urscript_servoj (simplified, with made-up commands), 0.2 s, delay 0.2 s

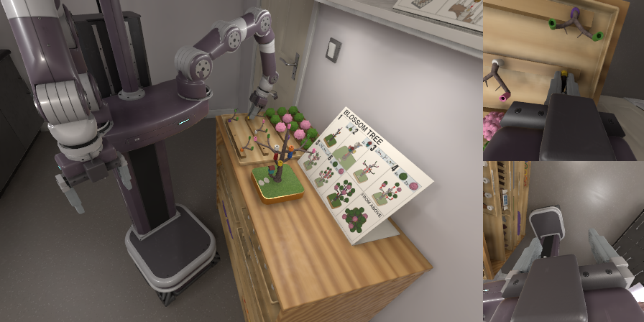R joints 15 1 18 126 0 36 -15, 323 -256 269, 0 0 -100, 0 -100 0, 94. L joints 88 63 2 94 -15 39 165, 36 551 46, -17 -30 -94, -87 49 0, 12. Torso joints 769. Base. Camera 788 -317 701, -52 56 -65, 70 71 6
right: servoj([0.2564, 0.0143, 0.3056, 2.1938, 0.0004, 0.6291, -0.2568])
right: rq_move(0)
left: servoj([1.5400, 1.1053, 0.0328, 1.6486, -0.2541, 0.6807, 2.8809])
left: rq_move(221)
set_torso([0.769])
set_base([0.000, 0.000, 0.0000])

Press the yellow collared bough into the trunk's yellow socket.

right: servoj([0.2546, 0.0135, 0.3054, 2.1943, 0.0002, 0.6295, -0.2549])
left: servoj([1.5400, 1.0574, 0.0292, 1.6782, -0.2479, 0.7006, 2.8726])
left: rq_move(255)
